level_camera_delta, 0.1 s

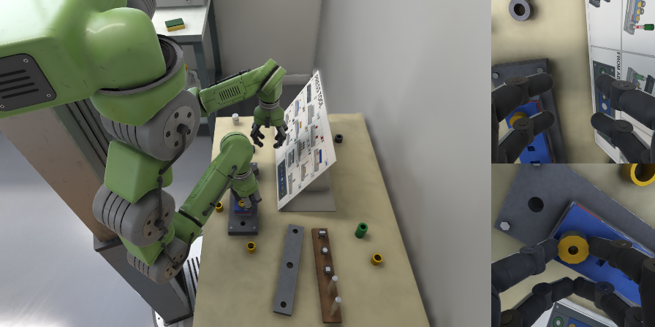R -40 848 551, 6 100 4, -55 0 83, 19, tips 18 -17 146, 18 18 146, -18 6 142, -18 -6 142. L 37 778 740, 0 100 0, 99 0 -17, 33, tips 19 25 147, 18 -24 146, -18 -24 147, -18 24 146. Base. Camera 927, -4 77 64, 100 5 0

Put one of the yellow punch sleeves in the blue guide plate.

R503500492500557500485t500511496i500482493m500495498r500505498 L500500500500500500499i500500500m500500499r500500500 B500500500
